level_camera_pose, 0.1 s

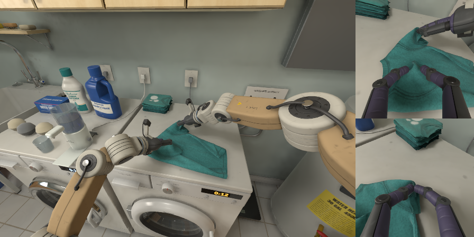R 24 434 572, -42 66 62, 83 0 56, 0, tips 0 -9 145, 0 5 144. L -56 432 436, 43 56 71, 90 -28 -33, 21, tips 0 19 146, 0 -19 147. Base. Head -3 36. Camera 491, 0 59 81, 100 0 0
R506609393458566562583500556000t500500500i500500500 L486608359543556571590472467021t500500500i500500500 B500500500 E500500

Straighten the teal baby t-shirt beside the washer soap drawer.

Rt500515492i500478488 L481606355543556571590472467021
